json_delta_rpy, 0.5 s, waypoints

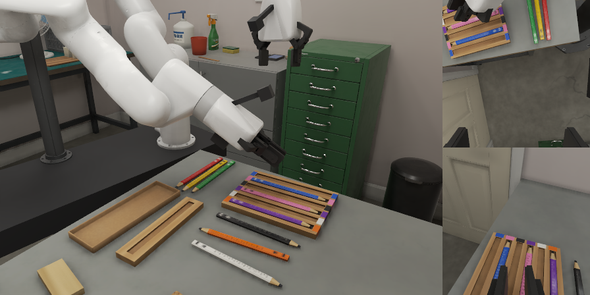R 537 214 108, 78 34 -53, 45 -89 11, 18. L 400 405 246, 13 -14 -98, -99 -1 -13, 89. Camera 929 -317 432, -64 63 -43, 70 71 0

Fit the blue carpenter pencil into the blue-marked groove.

{"right": {"position": {"x": 7.9, "y": 35.5, "z": -42.3}, "rotation": {"roll": 7.4, "pitch": -0.8, "yaw": -12.3}}, "left": {"position": {"x": -0.1, "y": 0.0, "z": 0.0}}}
